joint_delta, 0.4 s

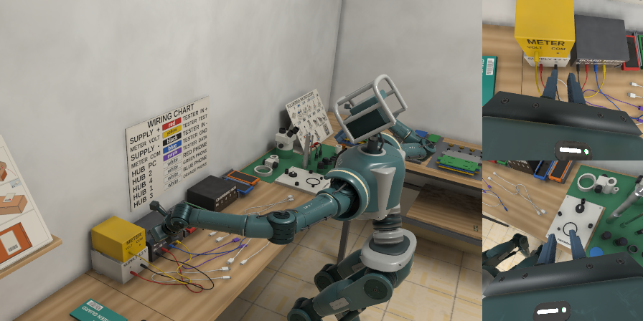R joints 116 119 -82 130 -64 82 -20, 292 -390 259, 54 39 -74, 59 -81 -1, 26. L joints 103 80 -105 62 -63 55 -39, 531 622 161, 64 -13 -76, -20 -98 -1, 20. Torso joints 295. Base. Camera -372 1606 1087, 46 -78 -43, -85 -53 4

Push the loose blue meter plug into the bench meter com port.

L468561531684547542386500
